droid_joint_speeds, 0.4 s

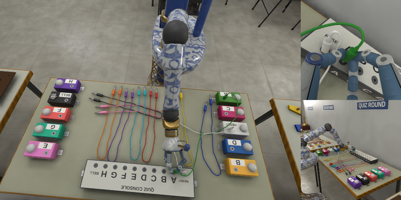R joints 8 58 9 94 -13 -34 89, 770 15 78, 88 13 -45, 14 -99 0, 9, tips 0 -17 146, 9 8 143, -3 8 142. Torso joints 531. Base. Camera 858 -105 844, -49 -1 -87, -7 100 3

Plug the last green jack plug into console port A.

[0.00, 0.01, 0.00, -0.01, 0.00, 0.00, 0.00, 0.76, 0.000, -0.045, 0.015, 0.054, 0.029, 0.024, -0.052, 0.024, 0.021, 0.000, 0.000, 0.000, 0.000]
